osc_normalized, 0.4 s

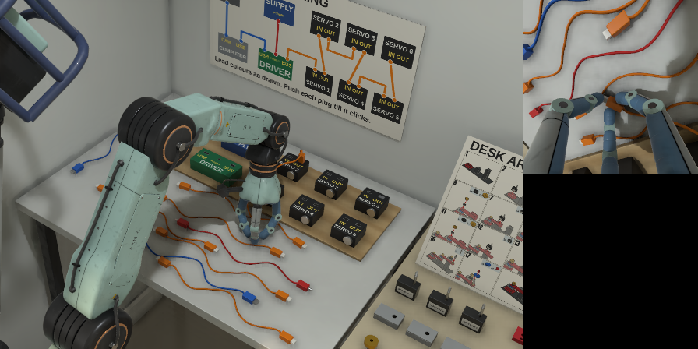R 424 -66 19, -25 -11 -96, 87 41 -27, 20, tips 0 -20 146, 16 7 147, -14 6 147. Base. Camera -564 -673 1152, 66 40 -64, 56 -83 5

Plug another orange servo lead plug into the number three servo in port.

[-0.001, 0.001, 0.028, 0.000, 0.000, 0.000, 0.73, 0.000, 0.000, 0.000, 0.000, 0.000, 0.000, 0.000, 0.000, 0.000, 0.000, 0.000, 0.000]
